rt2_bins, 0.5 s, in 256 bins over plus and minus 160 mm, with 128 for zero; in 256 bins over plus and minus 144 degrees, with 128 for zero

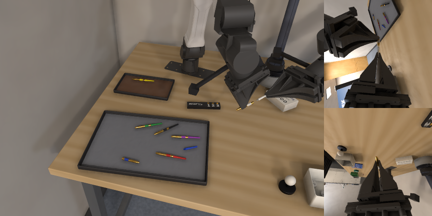R 341 -48 919, -20 49 -85, -80 -58 -14, 5. L 293 11 944, 74 -52 -43, -29 33 -90, 3. Camera 958 12 1398, -69 -33 -64, -43 90 0

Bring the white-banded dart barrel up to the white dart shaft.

0 125 132 129 129 129 128 252 128 128 128 128 128 128 255
